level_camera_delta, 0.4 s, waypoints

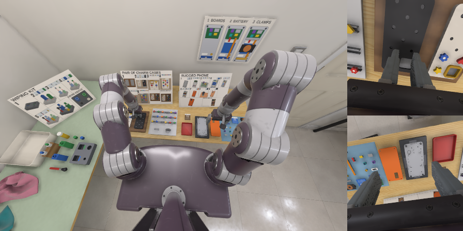R 265 659 312, 0 100 0, -100 0 6, 94. L -291 845 465, 0 100 0, -100 0 7, 24. Base. Camera 1709, 0 88 48, 100 0 0

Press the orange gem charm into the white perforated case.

R501500500500500500500 L659508505501501499500 B500500500
